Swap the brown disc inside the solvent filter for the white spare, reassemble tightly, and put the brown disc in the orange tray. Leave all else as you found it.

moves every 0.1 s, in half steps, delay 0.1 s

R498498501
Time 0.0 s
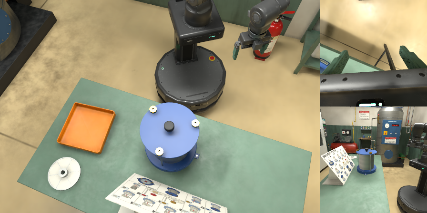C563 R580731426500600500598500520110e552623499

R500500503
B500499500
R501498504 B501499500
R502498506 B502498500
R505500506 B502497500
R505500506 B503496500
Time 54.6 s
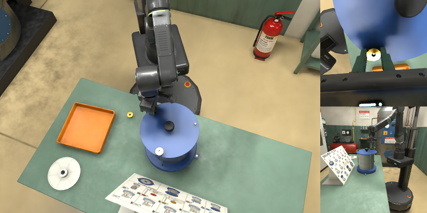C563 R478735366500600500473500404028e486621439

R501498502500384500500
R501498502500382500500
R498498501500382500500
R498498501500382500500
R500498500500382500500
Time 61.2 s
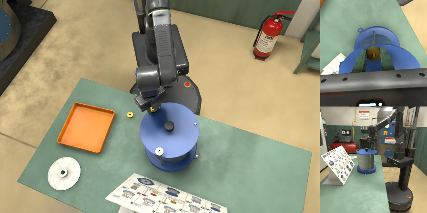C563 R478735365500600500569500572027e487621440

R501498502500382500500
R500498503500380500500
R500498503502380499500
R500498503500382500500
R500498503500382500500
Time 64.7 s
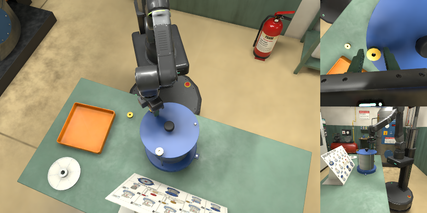C563 R478735366500600500532500405041e486621440

R500500500500618500475
R498500501500618500500
R498500501500610500500
R501498502498570501500
hold
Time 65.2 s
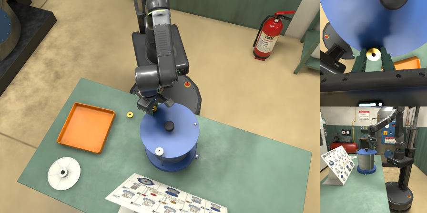C563 R478735366500600500435500424029e486621440

R501498502500504500500
hold
hold
hold
R501498502500450500500
R501498502500400500500
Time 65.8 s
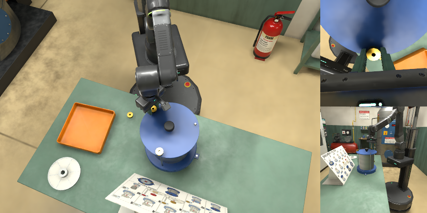C563 R478735366500600500442500418029e486621440

R501498502500382500500
R501498502500382500500
R501498502500382500500
R501498502500382500500
R501498502500382500500
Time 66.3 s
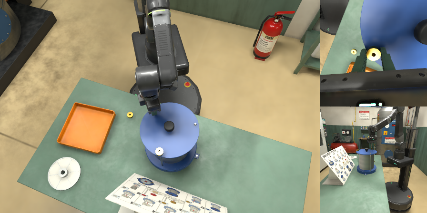C563 R478735365500600500547500412029e486621440

R501498502500382500500
R501498502500382500500
R501498502500382500500
R501498502500382500500
R500498503500382500500
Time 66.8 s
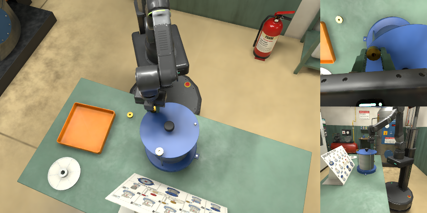C563 R478735365500600500600500503029e486621440

R500498503500382500500
R500498503500382500500
R500498503500382500500
R500498503500382500500
R500498503500380500500
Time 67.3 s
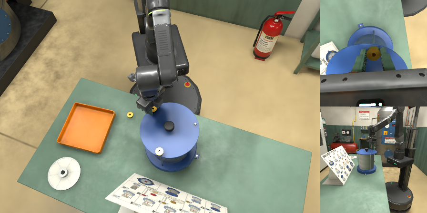C563 R478735365500600500542500591029e486621440

R500498503500380500500
R500498503500382500500
R500498503500382500500
R498498501500382500500
R498498501500382500500
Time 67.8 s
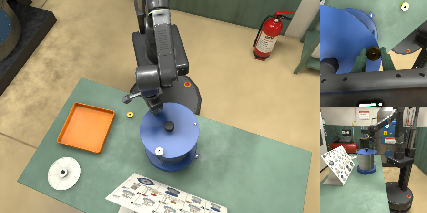C563 R478735366500600500436500577029e486621440

R500498500500382500500
R500498500500390500515
R500498500500430500512
hold
hold
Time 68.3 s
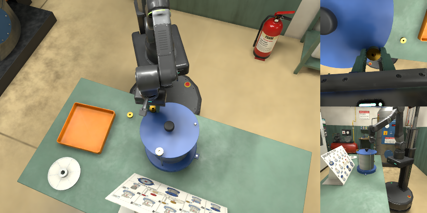C563 R478735365500600500401500513039e486621440

hold
R500500503500500500500
R500500503500508500500
R500500503500550500500
R501500502500594500500
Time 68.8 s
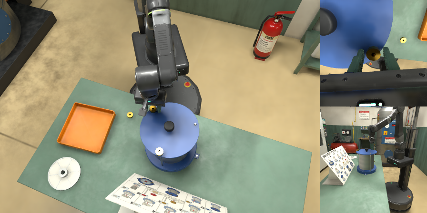C563 R478735366500600500404500528041e486621440

R501498502500614500500
R501498502500618500500
R500500500500618500500
R500500500501618502500
R500498503501618502500
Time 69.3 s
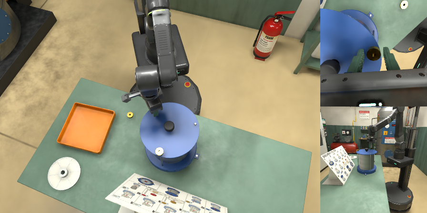C563 R478735365500600500481500598041e486621440

R500498503500618500500
R501500502500618500500
R500500500500618500500
R500500500500618500500
R500498503500618500500
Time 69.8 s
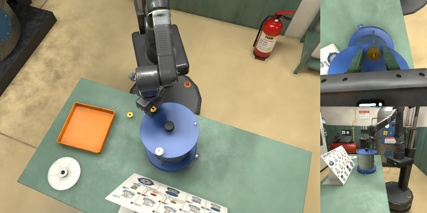C563 R478735365500600500580500560041e486621440

R501498502500618500500
R501500502500618500500
R501500502500618500500
R500500503500618500500
R498498501500618500500
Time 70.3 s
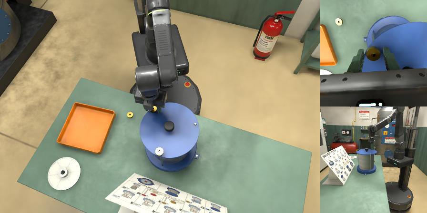C563 R478735366500600500589500455041e486621440

R500498500500618500500
R501500502500618500500
R501500502500618500500
R498498501500618500500
R498498501500618500475
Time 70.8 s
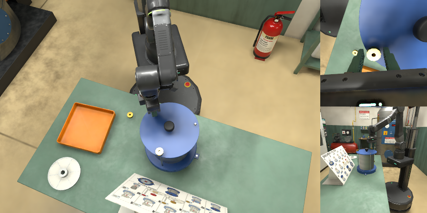C563 R478735365500600500500500400041e486621440

R501500502500618500500
R501500502500610500500
R501500502500570500500
hold
hold
